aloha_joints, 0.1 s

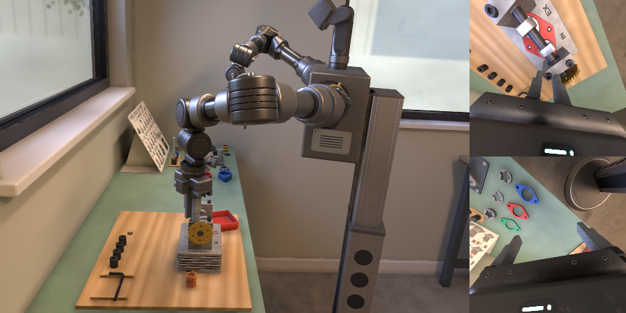R joints 120 32 -113 124 -71 17 -67, 446 -218 1146, 0 0 -100, -92 39 0, 110. L joints 116 68 -129 120 -73 1 -166, 397 457 1035, 0 0 -100, -82 58 0, 21. Torso joints 850. Base. Camera 87 1431 1533, 19 -93 -30, -97 -22 6
[2.027, 1.187, -2.254, 2.093, -1.266, 0.021, -2.903, 0.19, 2.090, 0.560, -1.973, 2.157, -1.235, 0.298, -1.176, 1.00, 0.850, 0.000, 0.000, 0.000]

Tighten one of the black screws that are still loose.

[2.017, 1.192, -2.240, 2.094, -1.272, 0.019, -2.695, 0.19, 2.090, 0.560, -1.973, 2.157, -1.235, 0.298, -1.176, 1.00, 0.850, 0.000, 0.000, 0.000]
